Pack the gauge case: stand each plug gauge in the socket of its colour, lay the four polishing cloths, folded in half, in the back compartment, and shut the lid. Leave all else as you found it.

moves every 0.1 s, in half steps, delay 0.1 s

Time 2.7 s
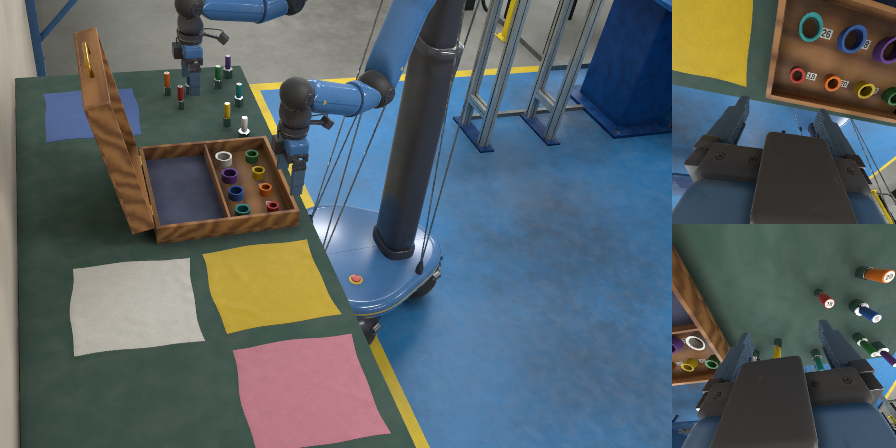C540 R426760696500600500465500594094e487711746 L500760598500600500465500594094e548726656

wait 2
R501500503 B500501500
R500500504 B500502500
R499498506 B501503500
R499498509 B501504500
R499500509 B501505500
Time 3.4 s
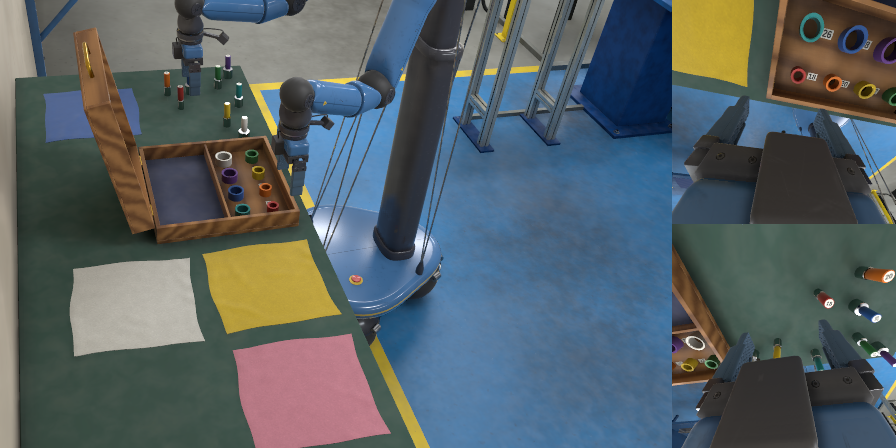C540 R426760696500600500465500594094e488711746 L500760597500600500465500594094e549725655

R498502511 B501506500
R499500513 B502506500
R498498515 B502507500
R497498517 B502508500
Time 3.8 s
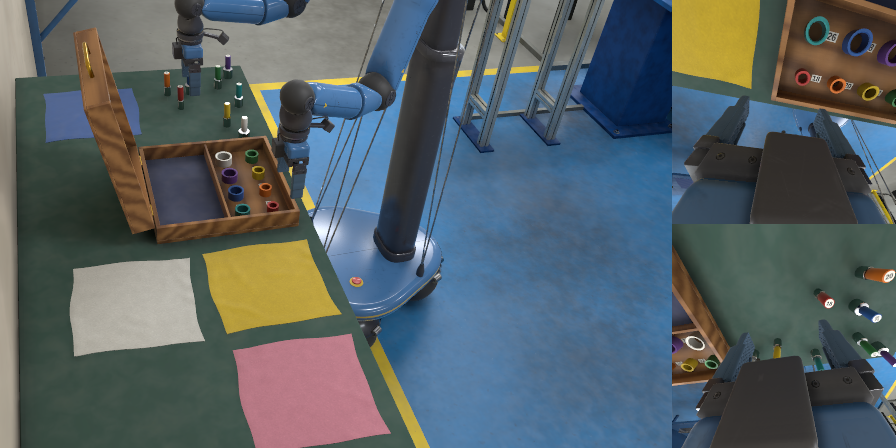C540 R426760696500600500465500594094e488712745 L500760594500600500465500594094e549725653

R496500519 B502509500
R498500520 B502510500
R500500521 B502510500
R499500522 B503511500
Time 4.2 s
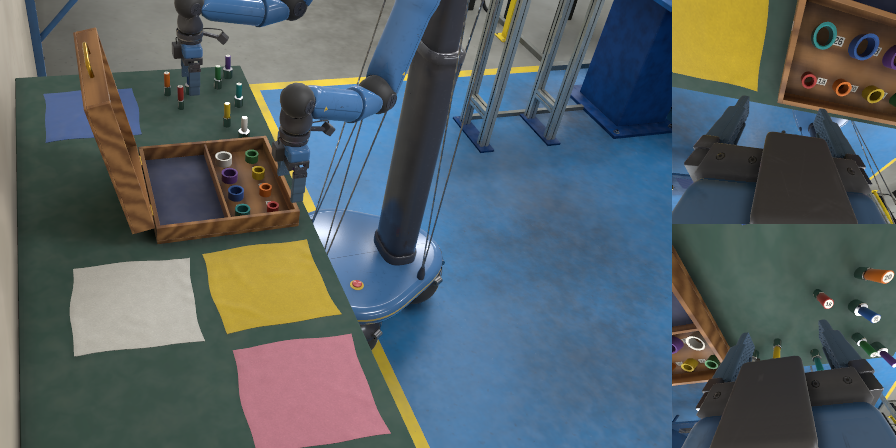C540 R426760696500600500465500594094e489714743 L501760591500600500465500594094e549725649

R496498523 B503512500
R495500525 B503513500
R496500528 B503513500
R497500529 B503513500
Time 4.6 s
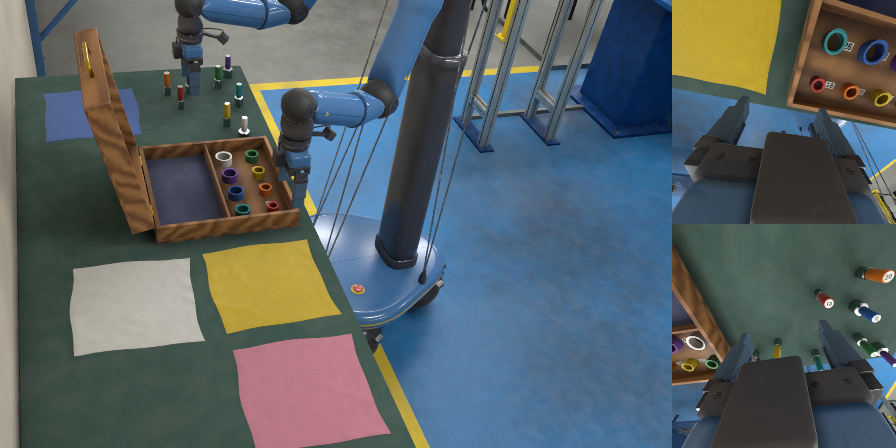C540 R426760696500600500465500594094e491715741 L501760585500600500465500594094e550725644

R497498529 B503514500
R496500530 B503515500
R496500530 B504515500
R496500530 B504515500
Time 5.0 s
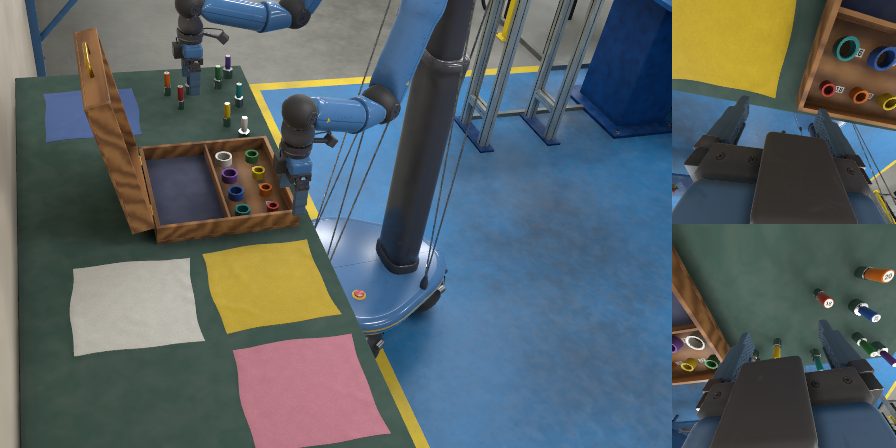C540 R426760696500600500465500594094e493717738 L502760579500600500465500594094e551725637

R495500532 B504516500
R495500532 B503516500
R494498534 B504516500
R496498535 L502498501 B504516500
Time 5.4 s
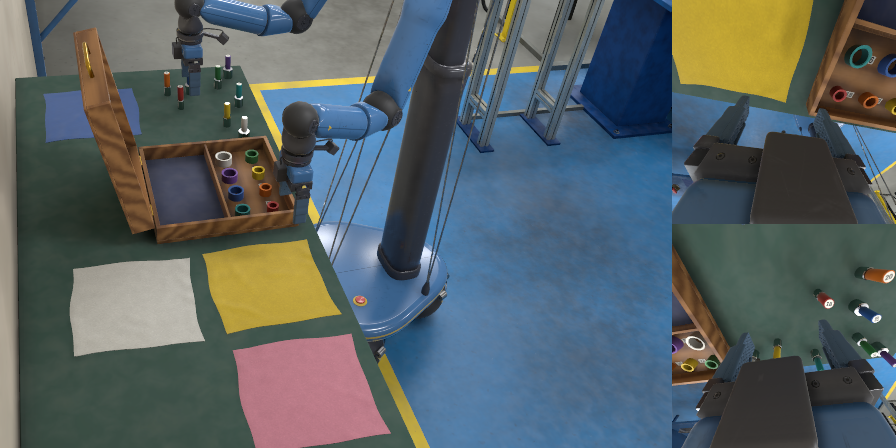C540 R426760696500600500465500594094e494719734 L503760572500600500465500594094e552725630

R496500535 B504516500
R495500532 B503516500
R494500534 B504517501
R496500535 B504517501
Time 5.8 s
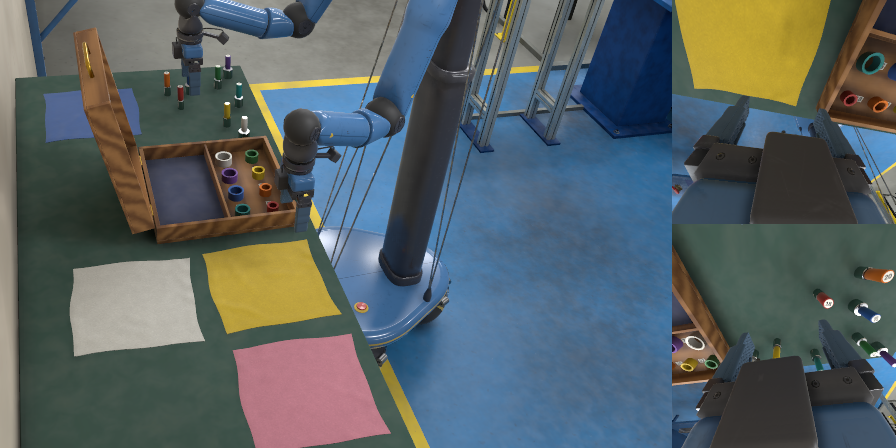C540 R426760696500600500465500594094e496720730 L504760565500600500465500594094e553726623

R495498532 B504517500
R495498532 B504516500
R497500533 B504516500
R495500532 B503515500
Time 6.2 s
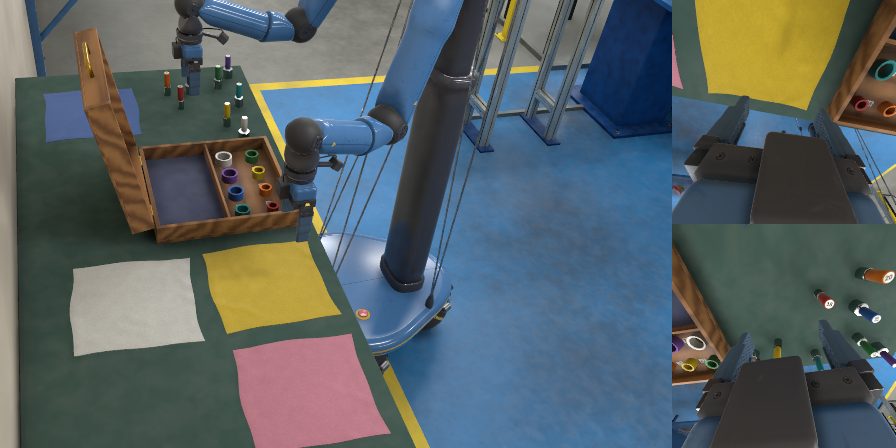C540 R426760696500600500465500594094e497721726 L505760557500600500465500594094e554726615

R495500532 B503515500
R495500532 B504515500
R496500530 B504515500
R496500527 B503514500
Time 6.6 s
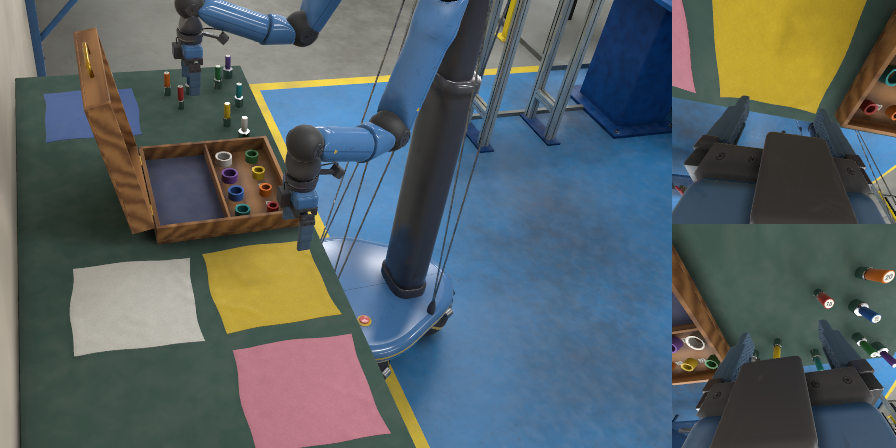C540 R426760696500600500465500594094e499722722 L506760550500600500465500594094e555726608

R496500527 B503514500
R497498529 B503513500
R498498527 B503513500
R498500524 B503512500
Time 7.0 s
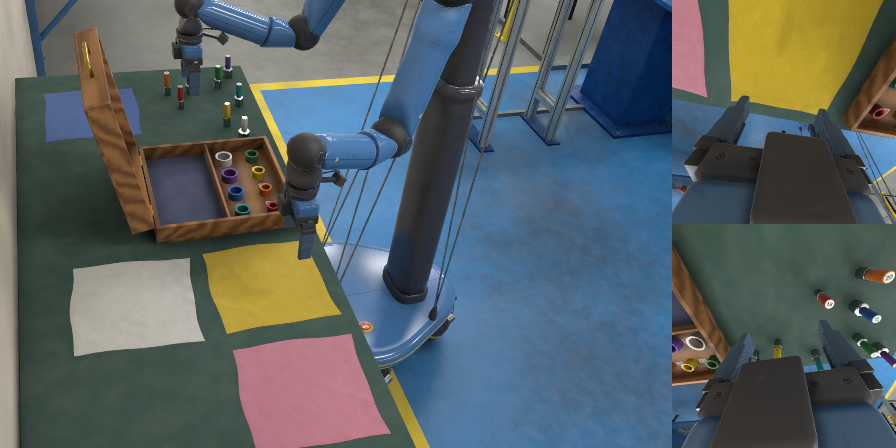C540 R426760696500600500465500594094e500722718 L507760543500600500465500594094e556726602

R496500523 B503511500
R497500521 B502510500
R497500521 B502510500
R498500520 B502509500
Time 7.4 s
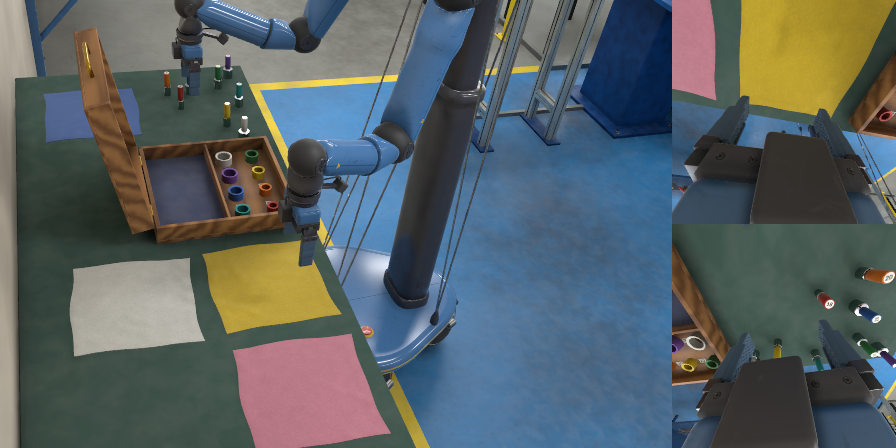C540 R426760696500600500465500594094e501723715 L508760538500600500465500594094e556725597

R497498517 B502508500
R498498515 B502508500
R498500515 B502507500
R498500511 B501506500
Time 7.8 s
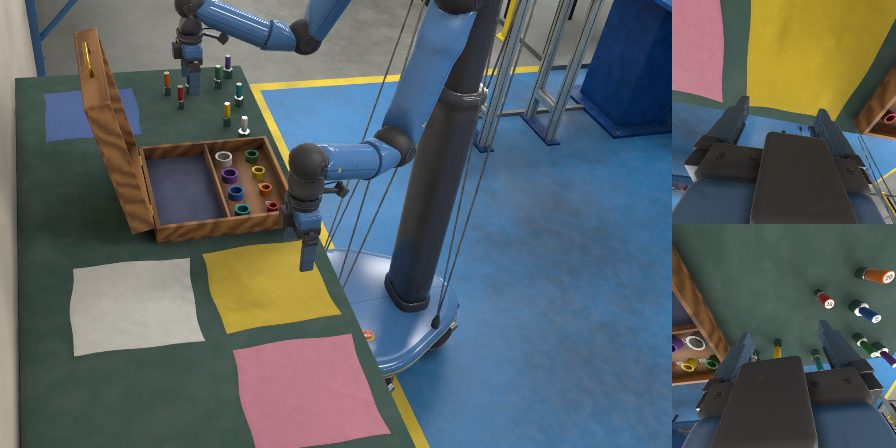C540 R426760696500600500465500594094e501723712 L508760535500600500465500594094e557726593

R499500509 B501505500
R499498509 B501504500
R500498507 B501503500
R499500506
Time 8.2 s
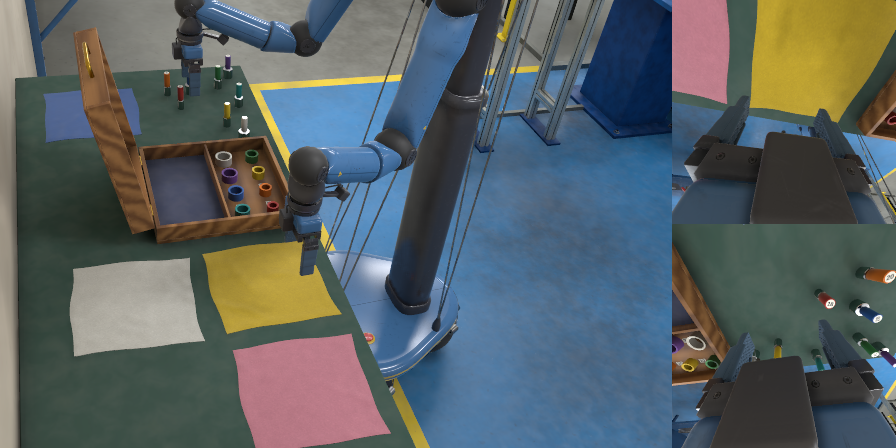C540 R426760695500600500465500594094e502723711 L509760532500600500465500594094e557726591

hold
hold
hold
R490502517500500500491
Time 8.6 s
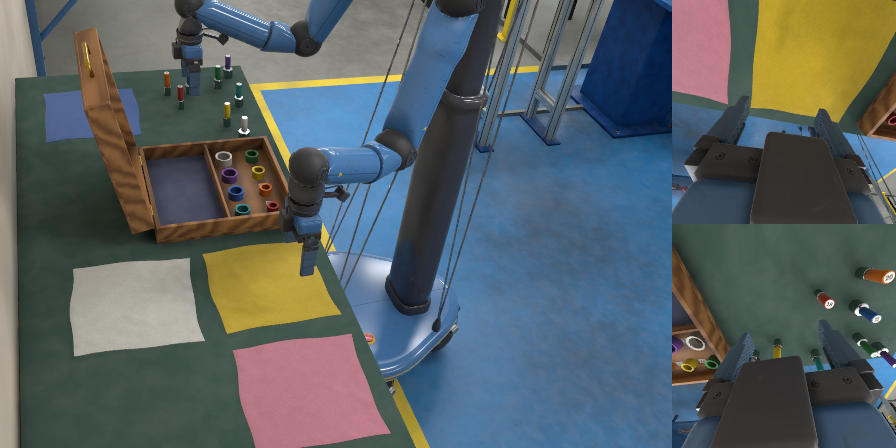C540 R426760696500600500465500594094e502723710 L509760532500600500465500594094e557726590

R478506534500500500478
R471510546
R468512551500500500465
R467516553
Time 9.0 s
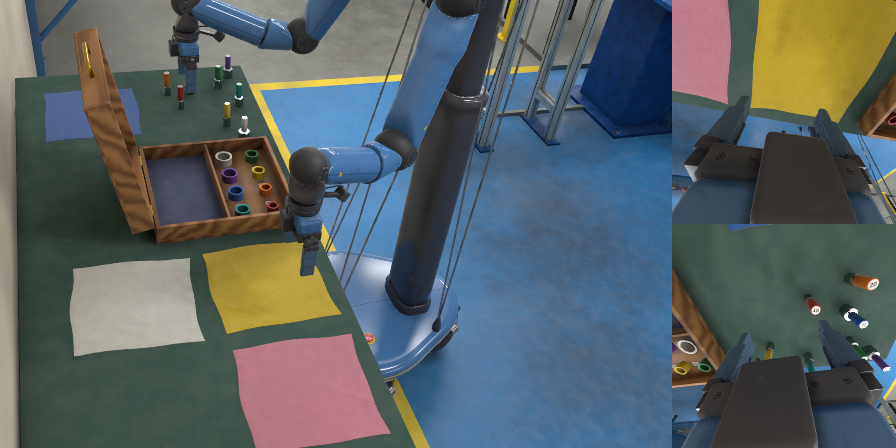C540 R422761702500600500465500594094e499722713 L509760532500600500465500594094e557726590

R469520549500500500470
R480530535
R491534516
R498522503501500503500
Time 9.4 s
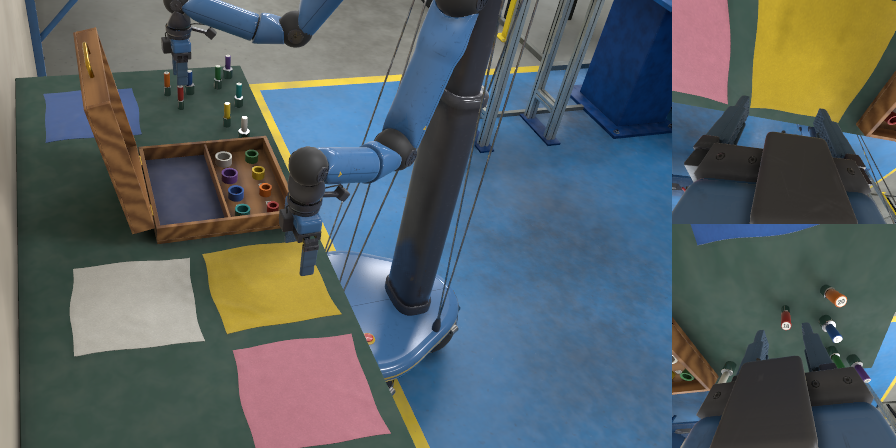C540 R416766712501600500465501594050e494719716 L509760532500600500465500594094e557726590

R500506500
hold
hold
R500514500500500500497
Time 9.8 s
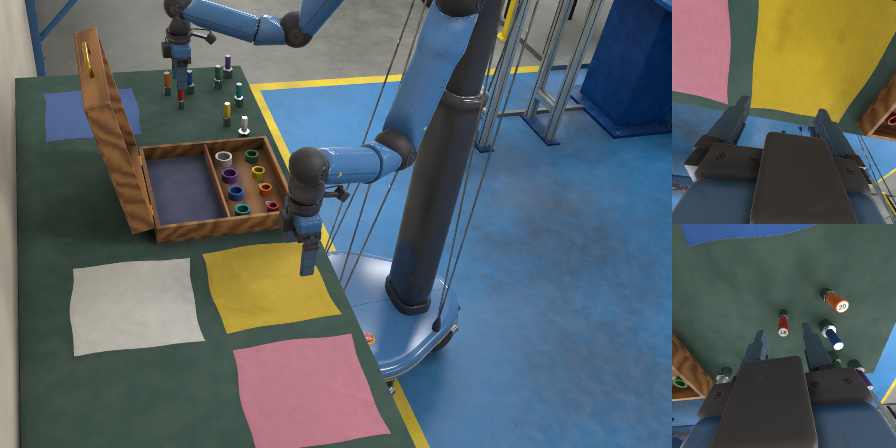C540 R416769713500600500465500594050e495720716 L509760532500600500465500594094e557726590

R501530498500500500496
R501538498
R501540498
R501538498500500500496
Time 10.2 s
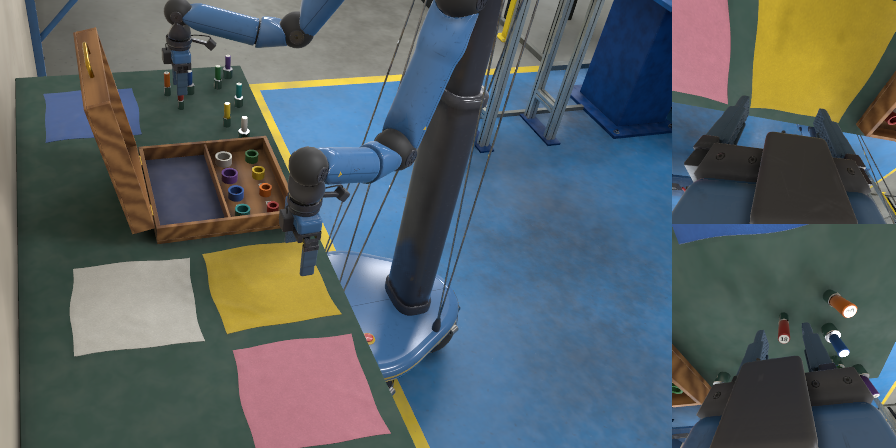C540 R416775713500600500465500594046e496720716 L509760532500600500465500594094e557726590

R500532500
R500518500
hold
hold
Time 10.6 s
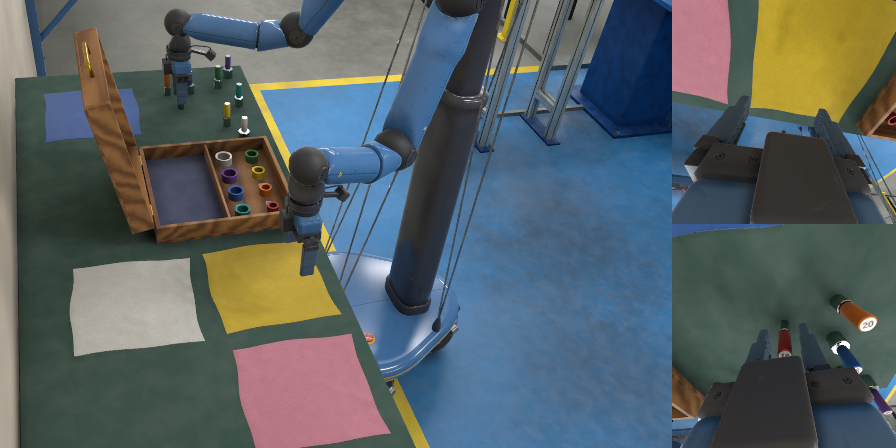C540 R416782712500600500465500594042e496720716 L509760532500600500465500594094e557726590

R500498500500500500496
hold
R500500500500500500496
hold
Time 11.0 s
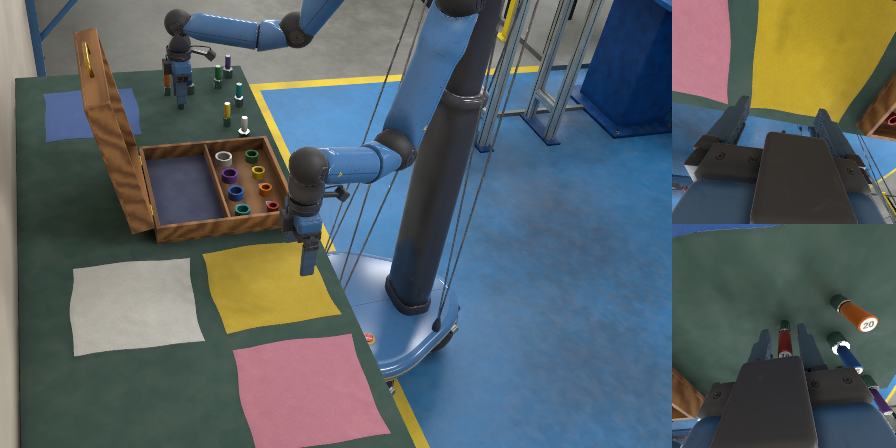C540 R416782712500600500465500594038e496720716 L509760532500600500465500594094e557726590

R502500501500500500496
hold
R500498500500500500496
hold
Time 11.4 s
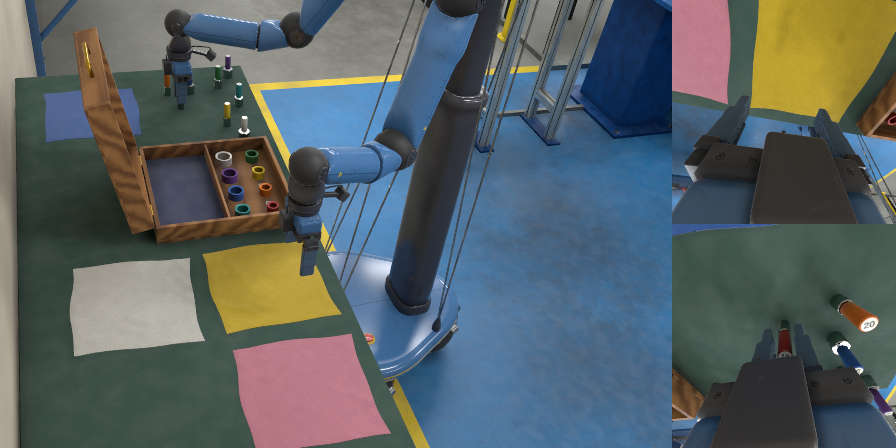C540 R416782712500600500465500594030e496720716 L509760532500600500465500594094e557726590

R500500500500500500496
hold
R500500500500500500496
hold
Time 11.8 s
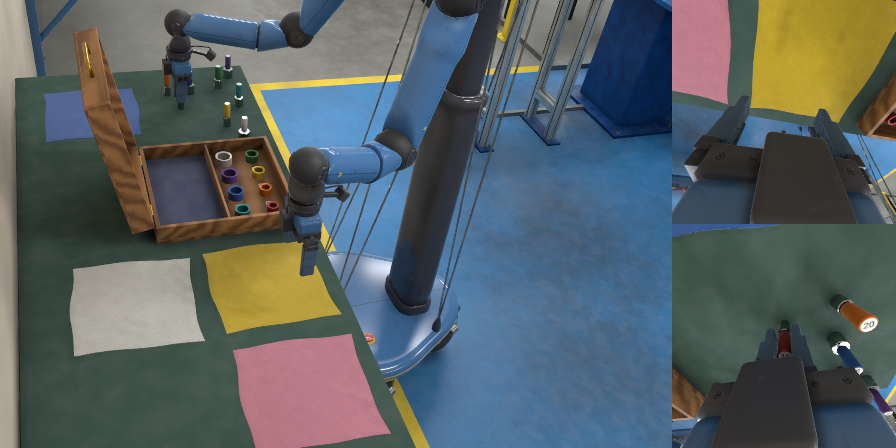C540 R416782712500600500465500594022e496720716 L509760532500600500465500594094e557726590

R500498500500500500496
hold
R500498500500500500496
hold
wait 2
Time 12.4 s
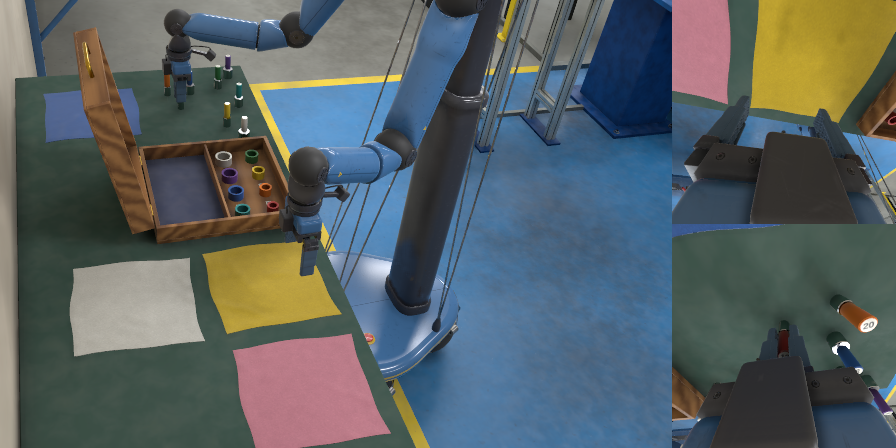C540 R416782712500600500465500594016e495720716 L509760532500600500465500594094e557726590

R502478501
R502456501
R502442497
R506438490
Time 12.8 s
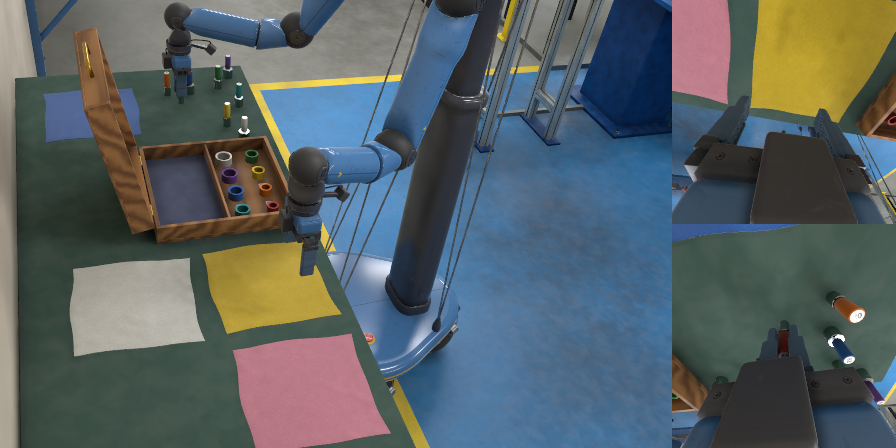C540 R416776712500600500465500594016e496720716 L509760532500600500465500594094e557726590

R519446472
R534460453
R545478438
R550492430
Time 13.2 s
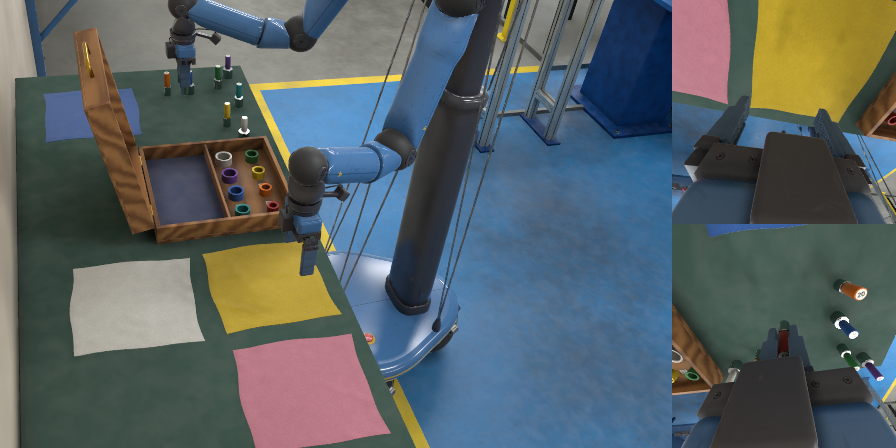C540 R421765705500600500465500594016e498721714 L509760532500600500465500594094e557726590

R553498425
R554498423
R555500421
R556500419
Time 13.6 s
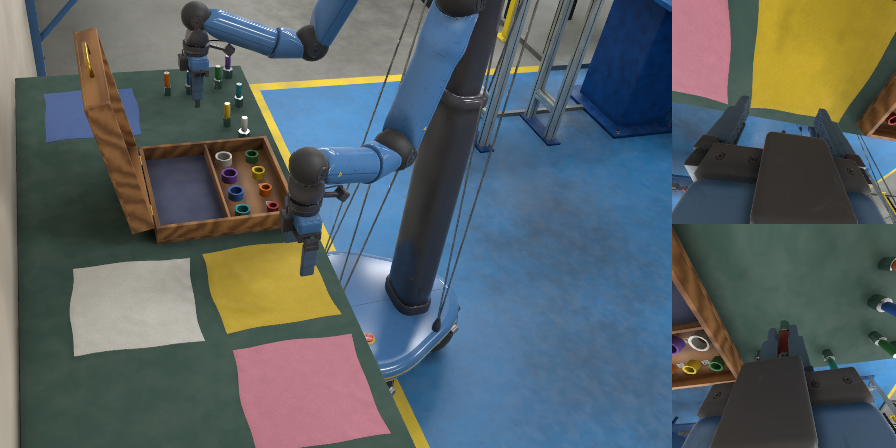C540 R432765688500600500465500594016e506725709 L509760532500600500465500594094e557726590

R556500419
R559500419
R556498419
R555498421
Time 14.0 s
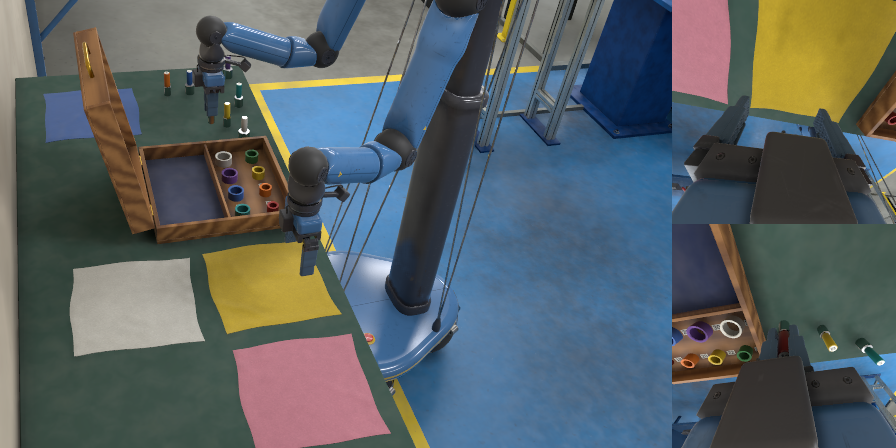C540 R445765669500600501465499594016e513727705 L509760532500600500465500594094e557726590

R553500425
R551500428
R548500431
R546498434
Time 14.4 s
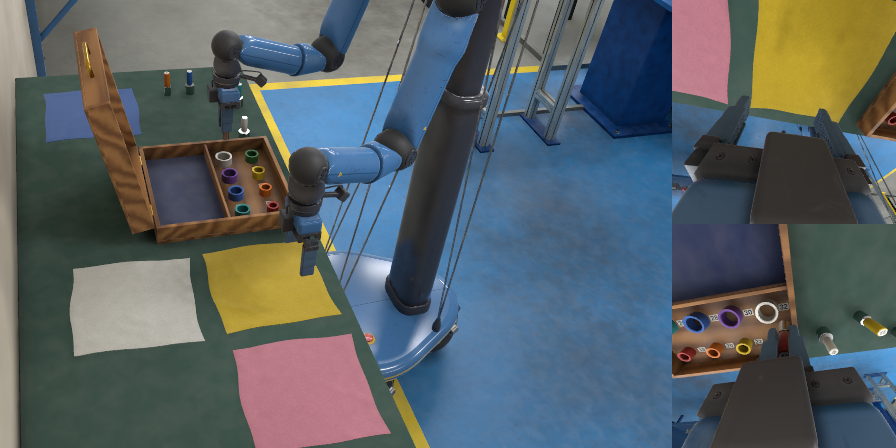C540 R456765652500600500465499594016e517727700 L509760532500600500465500594094e557726590

R543498439
R538498446
R534500453
R528500461
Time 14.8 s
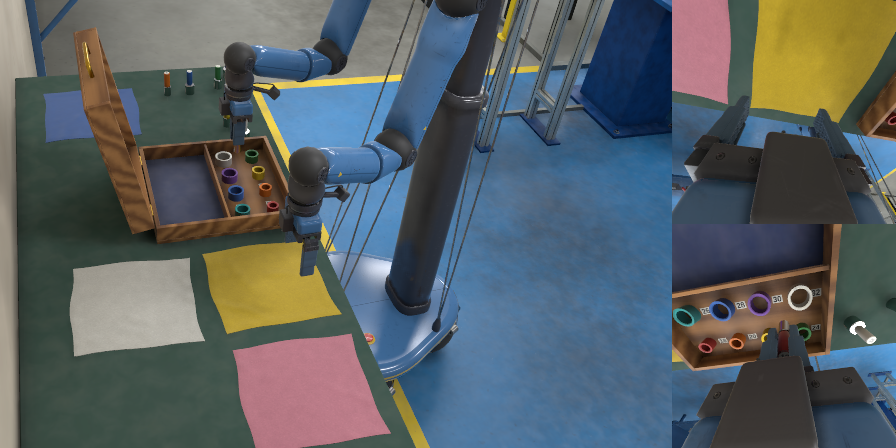C540 R465765639500600500465500594016e519727695 L509760532500600500465500594094e557726590

R515498479
hold
R500498500
hold
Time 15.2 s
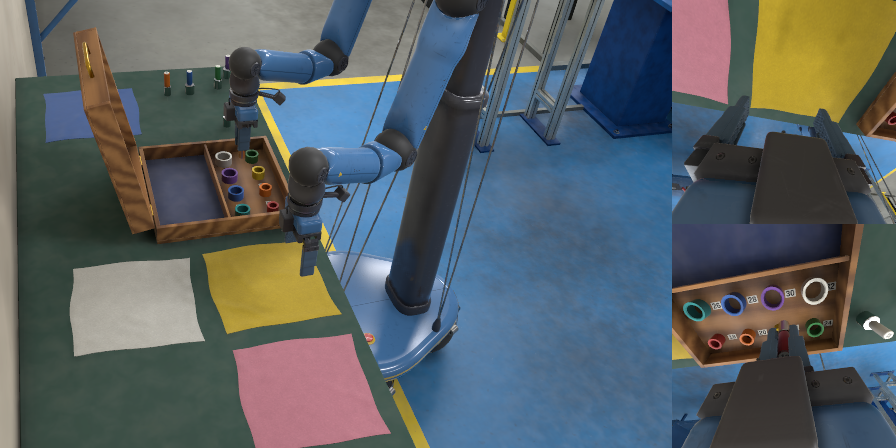C540 R468765635500600500465500594016e519726693 L509760532500600500465500594094e557726590

R503500499
R514500485
R524498467
R531498455
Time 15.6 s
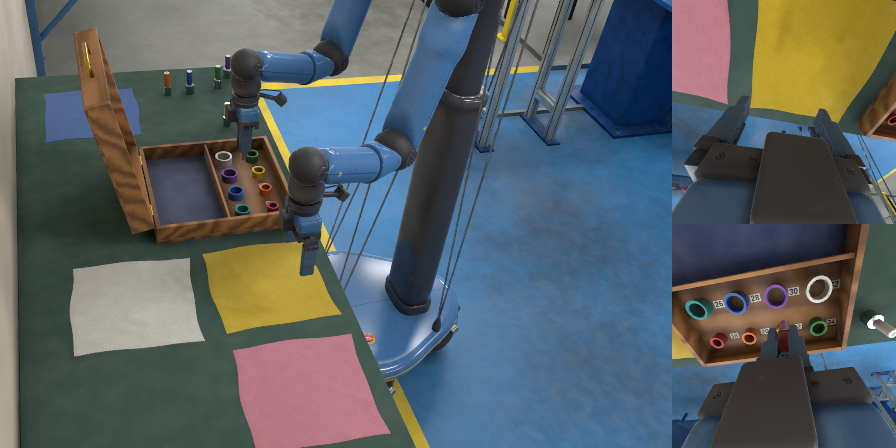C540 R470765633500600500465500594016e520726692 L509760532500600500465500594094e557726590

R537500448
R543498442
R545498438
R545498438
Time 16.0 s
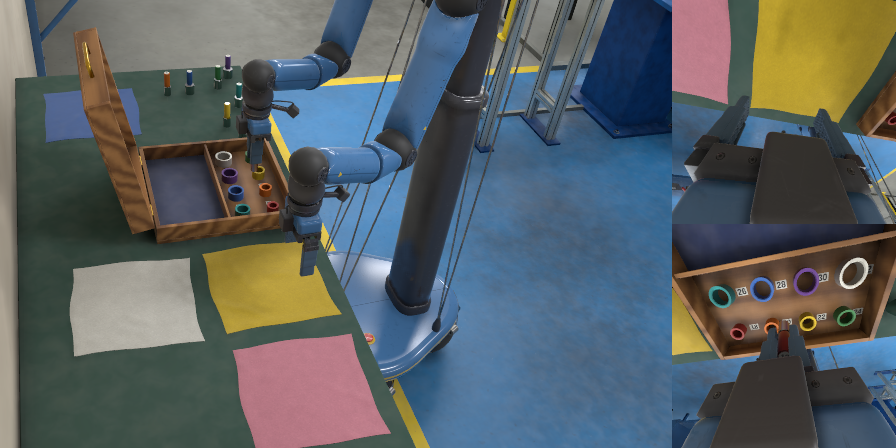C540 R478765621500600500465500594016e520724687 L509760532500600500465500594094e557726590

R545498438
R542500441
R537506448
R527516465
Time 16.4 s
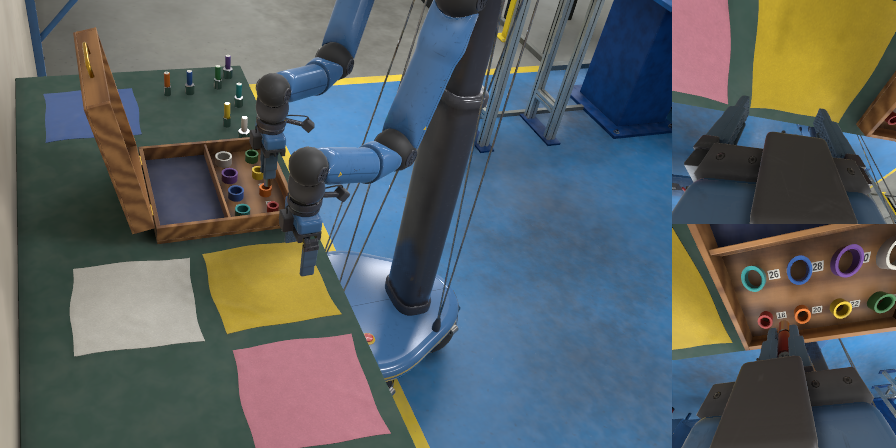C540 R488765607500600500465500594016e522721679 L509760532500600500465500594094e557726590

R516526481
R507518492
R501504498
hold
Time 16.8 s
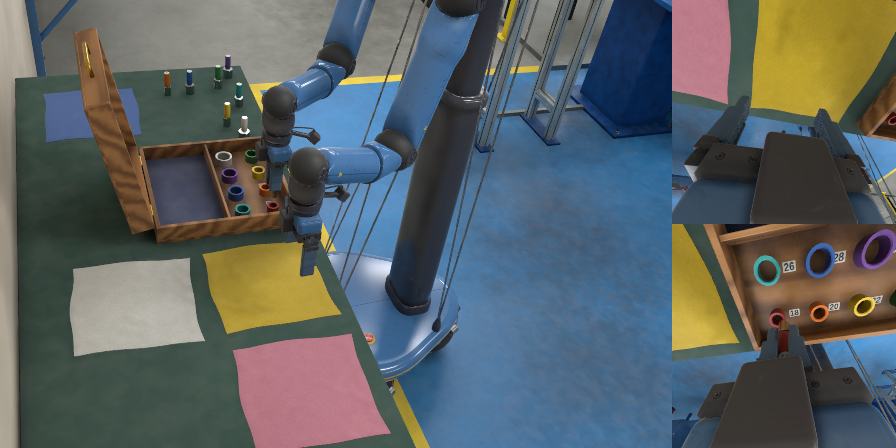C540 R491769603500600500465500594016e523720676 L509760532500600500465500594094e557726590

hold
R500502496
R502504489
R504506486
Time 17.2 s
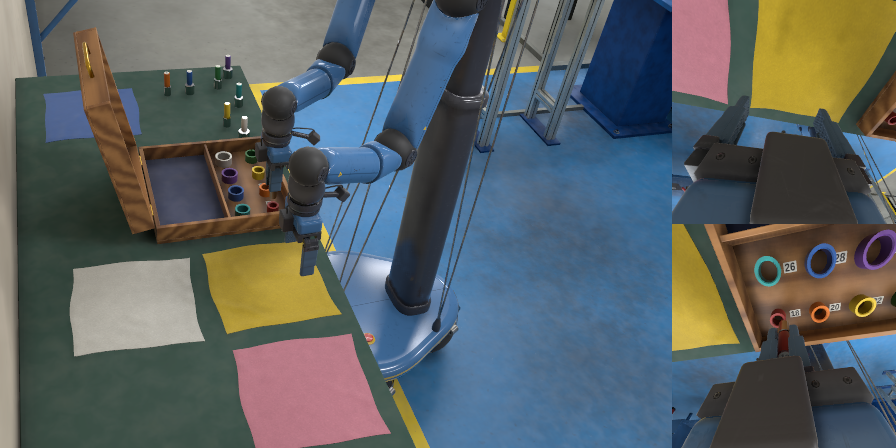C540 R491770602500600500465500594016e523719675 L509760532500600500465500594094e557726590

R504510489
R501512494
R501512498
hold
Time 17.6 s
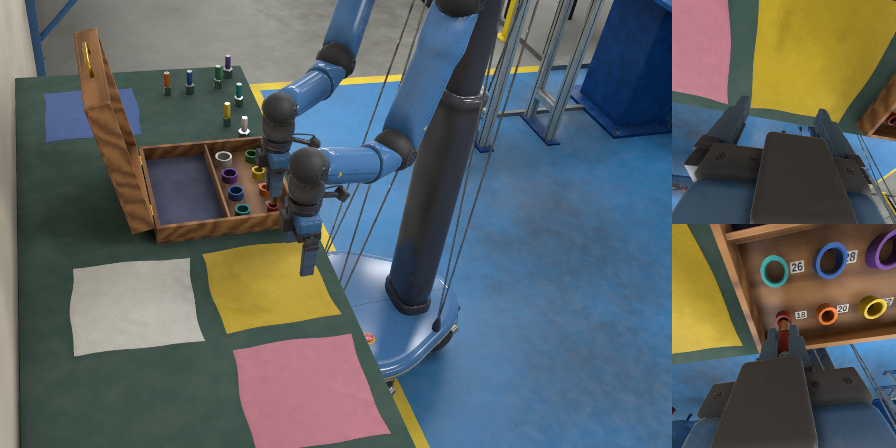C540 R491772600500600500465500594016e522718673 L509760532500600500465500594094e557726590

hold
hold
R500504500
R500510500
R500512500
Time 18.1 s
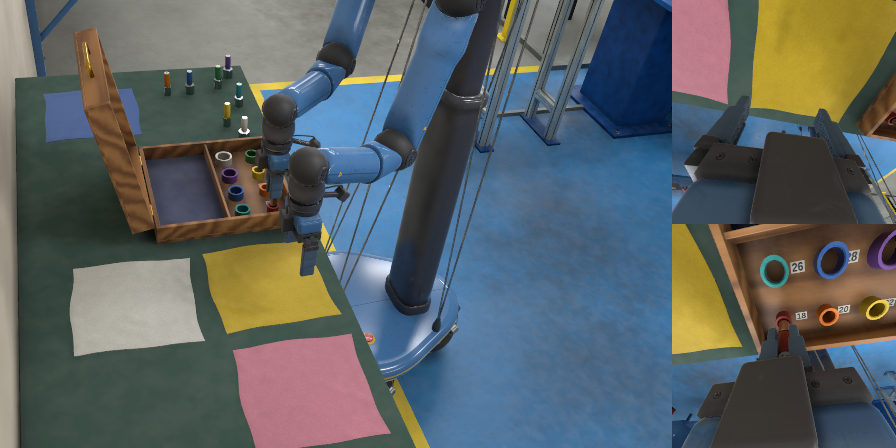C540 R491773600500600500465500594016e522719674 L509760532500600500465500594094e557726590

R500514500
R500516500
R502516501
R502512501
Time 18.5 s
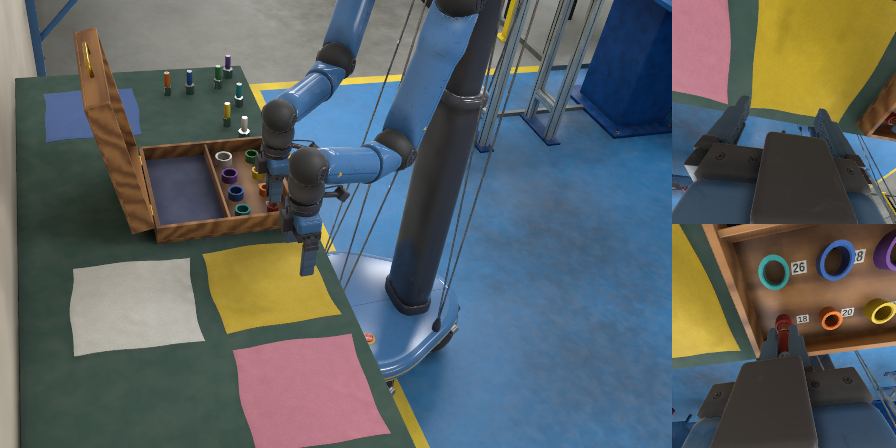C540 R491777600500600500465500594016e522719674 L509760532500600500465500594094e557726590

R500510500
R500506500
hold
hold
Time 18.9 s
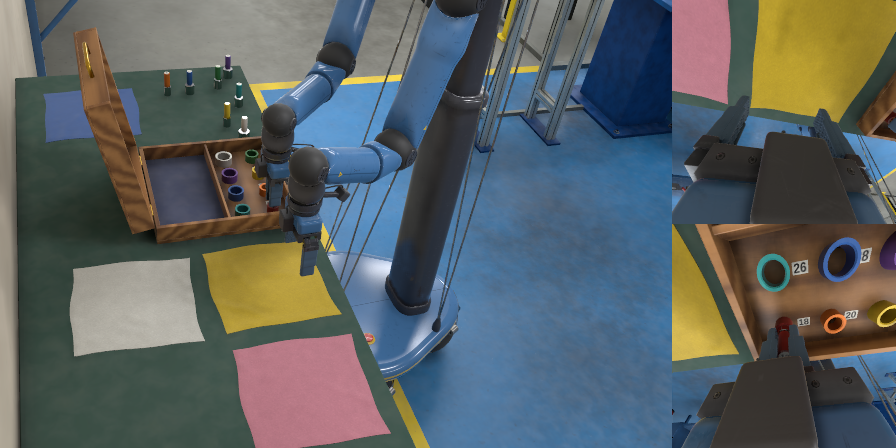C540 R491779600500600500465500594017e522718674 L509760532500600500465500594094e557725590

R500500500500500500523
hold
hold
hold
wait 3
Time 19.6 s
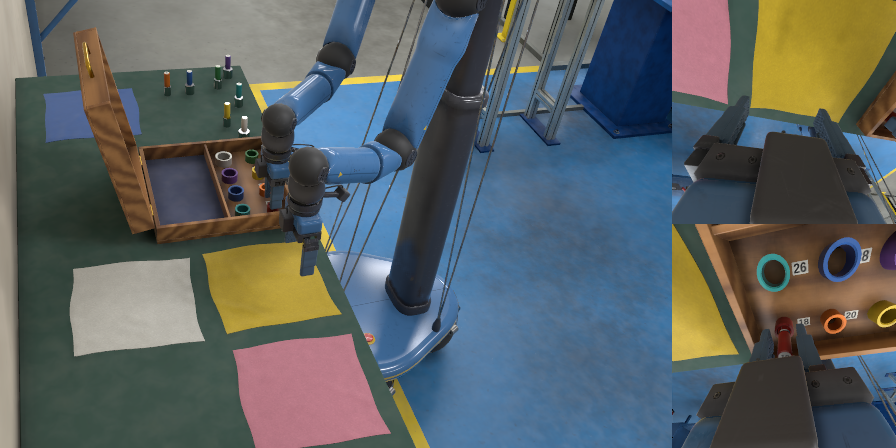C540 R491779600500600500465500594040e523719674 L509760532500600500465500594094e557726590

hold
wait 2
R502480501
R502458501
R500444500
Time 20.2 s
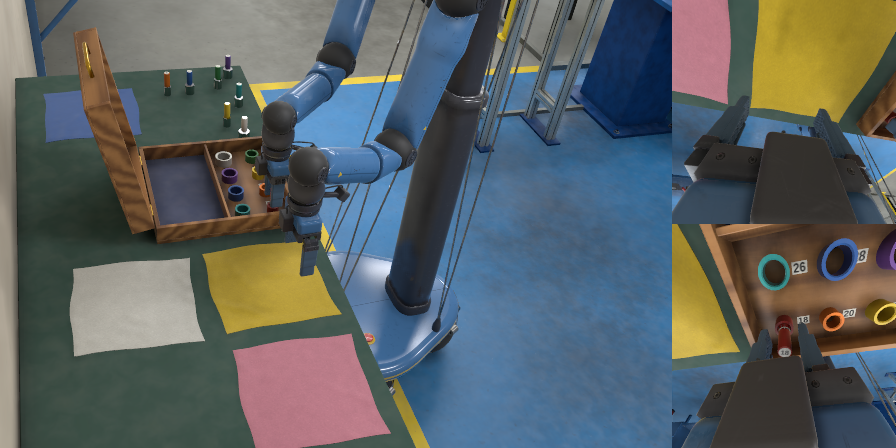C540 R491776600500600500465500594040e523719674 L509760532500600500465500594094e557726590

R497442505
R491456527
R487474550
R481490568
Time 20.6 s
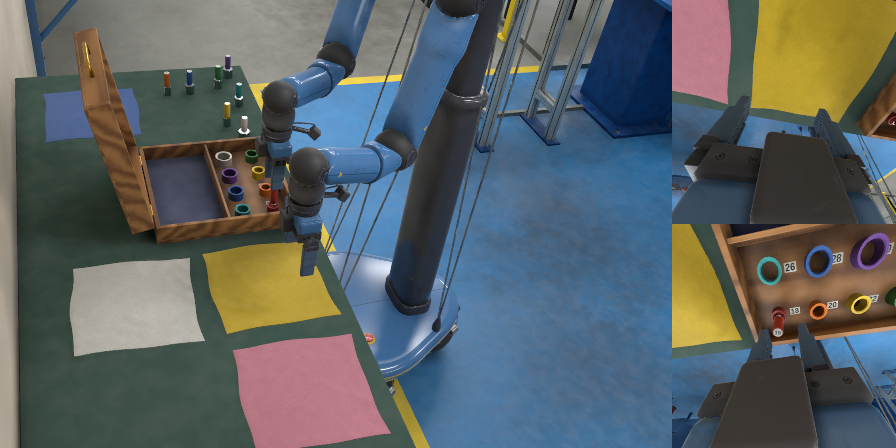C540 R490765604500600500465500594040e522719675 L509760532500600500465500594094e557725590

R478498577500500500503
R474502584
R475502587
R475502587
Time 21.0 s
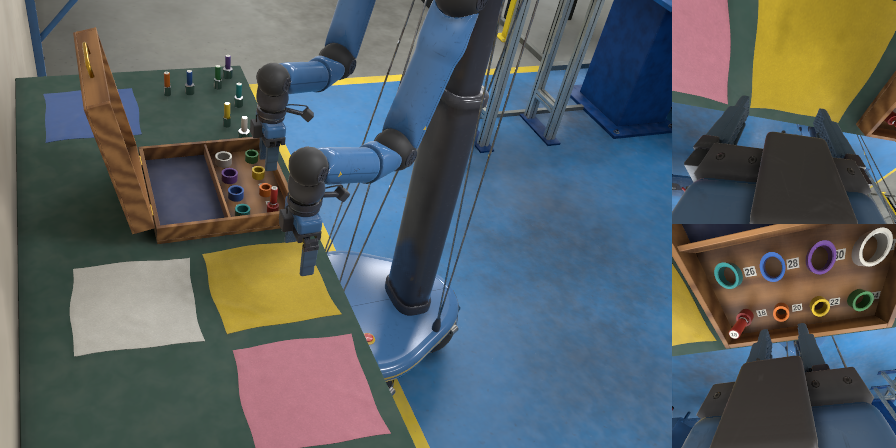C540 R485765622500600499465501594043e524725687 L509760532500600500465500594094e557726590

R473502591
R473502593
R472502595
R471502597
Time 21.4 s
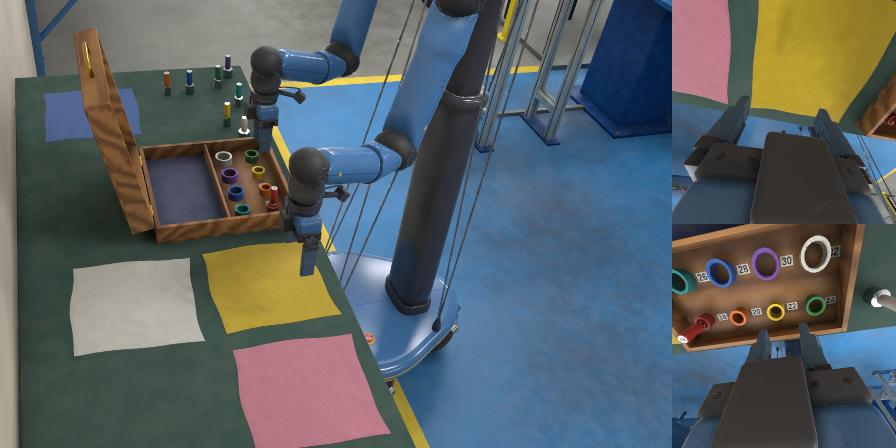C540 R480765642500600499465501594043e527730700 L509760532500600500465500594094e557725590

R471502597
R471502597
R471502597
R471502597
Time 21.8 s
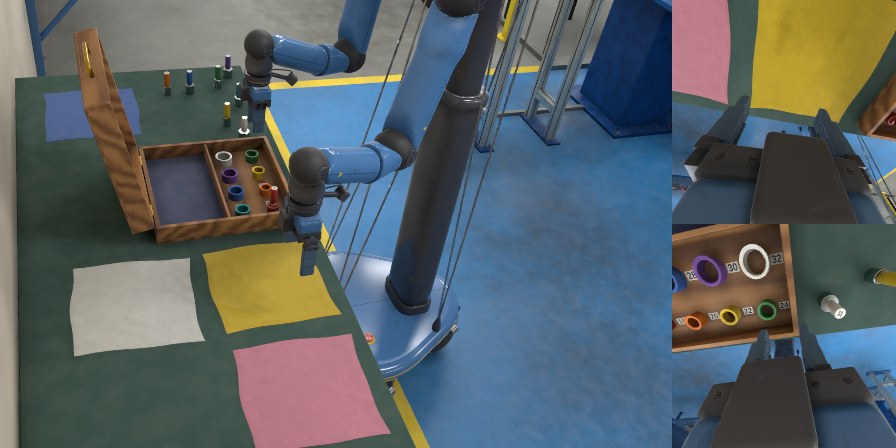C540 R473765663500600499465501594043e532732710 L509760532500600500465500594094e557725590

R471502597
R472500595
R472500592
R471502590
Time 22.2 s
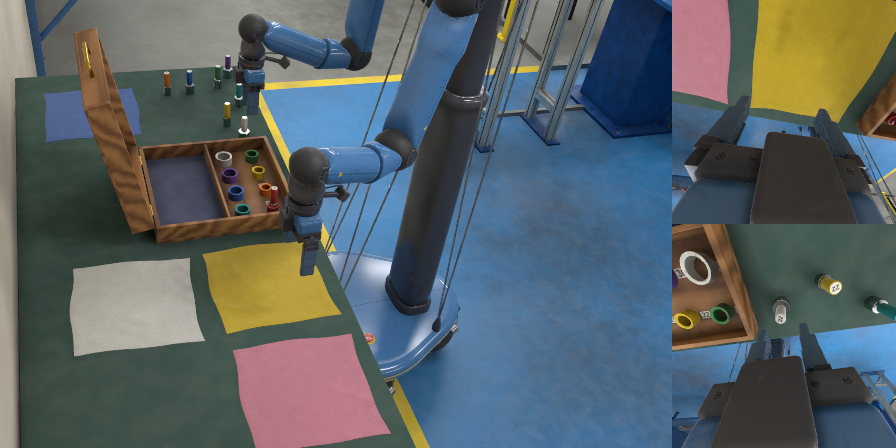C540 R468766685500600499465501594043e537732716 L509760532500600500465500594094e557726590

R473502586
R475502583
R474502580
R476502576
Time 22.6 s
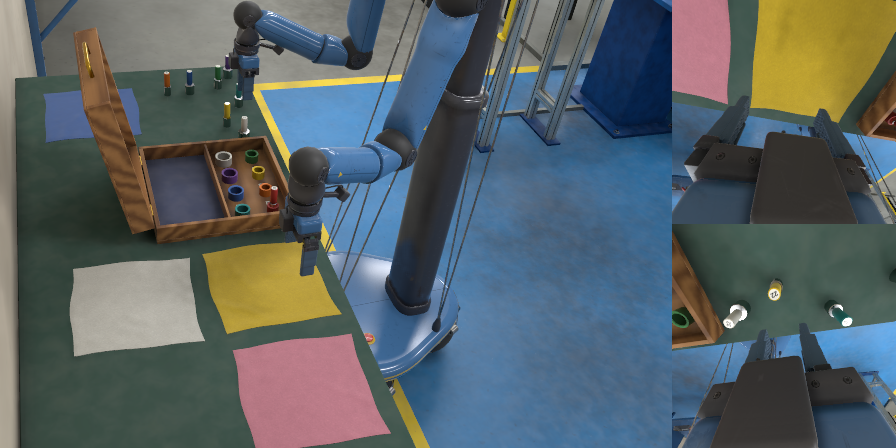C540 R462766704500600499465501594043e537732717 L509760532500600500465500594094e557726590

R476500572502500501503
R478500566
R482502559
R486514543
